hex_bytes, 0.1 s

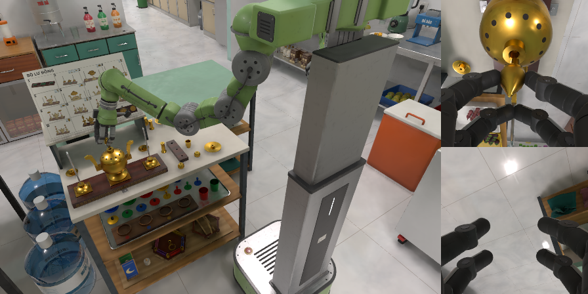R 487 667 1460, -3 97 24, -99 0 -13, 45, tips 18 -31 147, 18 31 147, -18 30 147, -18 -31 147. L -482 674 932, -33 93 -16, 52 4 -85, 19, tips 18 15 147, 18 -20 147, -18 -5 143, -18 5 143. Base. Camera 901, -2 61 79, 100 3 0

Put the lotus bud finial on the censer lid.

800800800800800800A308008008008008008008008008008008008008077FF81A800800800F6A800800800800800800800800800800800800800800800
